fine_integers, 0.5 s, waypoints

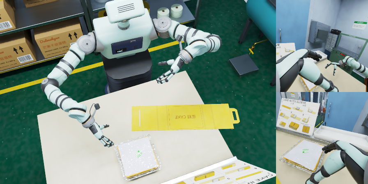R 631 -218 160, -2 59 -81, 100 -1 -3, 81, tips 13 -10 103, 18 89 104, 3 90 105. L 512 68 416, -27 -82 -50, -93 36 -8, 81, tips 13 10 103, 18 -89 104, 3 -89 105. Base. Camera 1159 -174 1335, -52 11 -84, 26 96 -3
63124,-21787,15956,-18678,-18341,-5796,8060,1264,-1041,10328,1780,8898,10428,341,8961,10528,51171,6804,41556,12062,-18445,7912,8060,1270,1028,10333,1784,-8898,10428,342,-8947,10526,0,0,0

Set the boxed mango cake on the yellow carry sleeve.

67897,-22771,12394,-18680,-18342,-5799,8060,1258,-1031,10331,1784,8895,10429,337,8960,10529,60929,5206,26262,15407,-18404,7087,8060,1268,1025,10334,1784,-8896,10429,342,-8945,10527,-2,2,0
